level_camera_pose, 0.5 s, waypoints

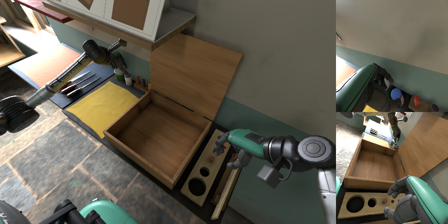R 177 435 181, -15 99 -6, -46 -2 89, 29, tips 15 25 124, 24 69 125, 6 69 125, -10 40 66, -21 39 59. L -193 479 642, 36 92 13, 25 4 -97, 26, tips 15 -18 125, 15 -75 125, 6 -44 75, -10 -40 66, -21 -39 59. Base. Camera 566, 2 78 62, 100 -3 0
R544609295485599494454498589029t500500500i500500500m500500500r500500500l500500500 L452620410536592513525504403026t500500500i500500500m500500500r500500500l500500500 B500500500

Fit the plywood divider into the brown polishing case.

R557620290482598488420493559030t500499500i500500501 L452620411537592514526504404026i500501500m500500499l500500501
